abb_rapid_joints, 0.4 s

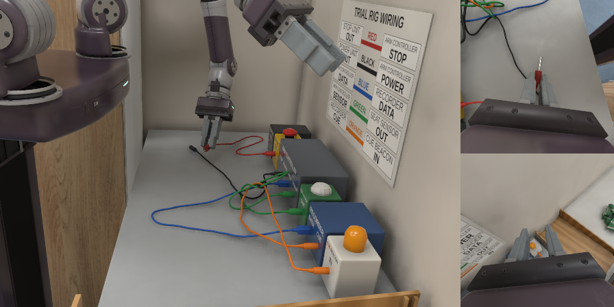R joints -4 -6 36 104 80 -25 119, 536 -252 388, 73 -37 -57, -45 -89 1, 34. L joints 30 26 63 79 40 43 11, 323 230 67, -8 -55 -83, -98 20 -4, 13. Torso joints 794. Base. Camera 451 -835 483, -6 92 -38, 99 9 6
T_ROB_R: MoveAbsJ [-3.5,-6.4,35.8,103.8,80.0,-25.0,119.1], vmax, fine, tool0;
T_ROB_R: g_MoveTo 33.9;
T_ROB_L: MoveAbsJ [30.4,25.7,62.7,78.6,39.9,42.8,10.9], vmax, fine, tool0;
T_ROB_L: g_MoveTo 12.7;
Set_torso [793.7];
Set_base [0.0,0.0,0.0];

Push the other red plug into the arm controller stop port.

T_ROB_R: MoveAbsJ [-3.5,-6.4,35.9,103.8,79.9,-25.0,119.1], vmax, fine, tool0;
T_ROB_L: MoveAbsJ [32.0,21.9,68.7,80.8,64.5,40.3,13.9], vmax, fine, tool0;
T_ROB_L: g_MoveTo 0.0;
